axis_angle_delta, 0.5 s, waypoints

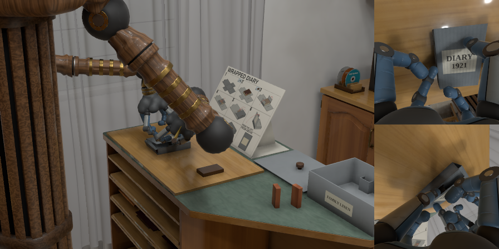R 637 -151 56, 33 47 -82, 46 68 57, 15, tips 0 0 179, 34 0 132, 0 34 131, -35 0 132. L 694 -46 47, 2 -22 -98, 9 -97 22, 76, tips 0 89 180, 34 0 132, 2 -7 178, -35 0 132. Base. Camera -1124 -1107 902, 83 42 -36, 46 -89 0

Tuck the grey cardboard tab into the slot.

right position: -0.6 -1.0 0.4; rotation: 0.89 -0.27 0.37 0.1; gripper: 1.4; thumb: 0.0 0.0 -0.1; index: 0.0 0.0 0.0; middle: 0.0 0.0 0.1; ring: 0.0 0.0 0.0
left position: -0.1 -0.3 -0.2; rotation: 1.00 0.08 0.00 4.7; gripper: 7.2; thumb: 0.0 -0.7 -0.2; index: 0.0 0.0 0.0; middle: 0.0 -0.1 0.1; ring: 0.0 0.0 0.0
base: 0.0 0.0 0.0
